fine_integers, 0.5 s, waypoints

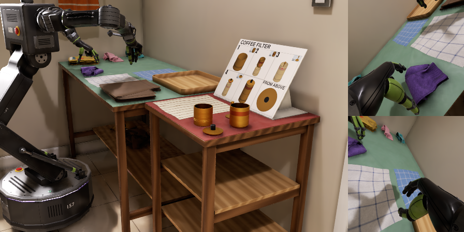R 464 -280 896, 7 5 -100, 87 49 8, 39, tips 15 20 125, 24 74 126, 6 74 125, -10 41 66, -21 39 59. L 422 114 852, 1 0 -100, -80 60 0, 96, tips 15 13 123, 23 -106 124, 6 -107 125, -10 -40 66, -21 -39 59. Base. Camera -856 -1862 1243, 69 66 -31, 69 -72 -1
46409,-27967,89560,15614,26863,1185,3914,1462,1962,12455,2404,7387,12570,621,7364,12520,-980,4064,6582,-2148,3924,5938,42156,11430,85178,-13956,28063,11,9600,1539,1281,12254,2350,-10614,12385,636,-10674,12500,-970,-4015,6593,-2100,-3904,5929,0,0,0

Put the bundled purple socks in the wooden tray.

46370,-27925,89535,15621,26873,1189,3873,1462,1972,12455,2406,7381,12572,619,7409,12517,-981,4067,6591,-2129,3924,5944,40196,7351,81795,-11757,29052,70,9600,1537,1196,12256,2405,-10650,12378,636,-10711,12474,-1025,-4030,6618,-2129,-3955,5983,-1,3,0
